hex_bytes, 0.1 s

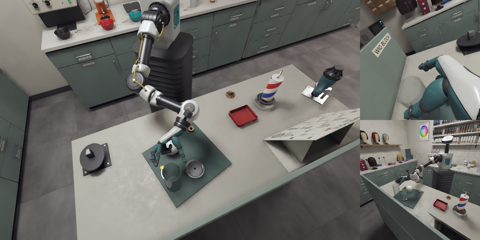R -64 639 245, 9 50 -86, -99 0 -10, 96, tips 15 -10 123, 24 100 126, 7 104 125, -10 40 66, -21 39 60. Base. Camera 841, -3 82 57, 100 4 0

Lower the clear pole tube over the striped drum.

7DA7F5890800800800000800800800800800800800800800800800800800800800800800800
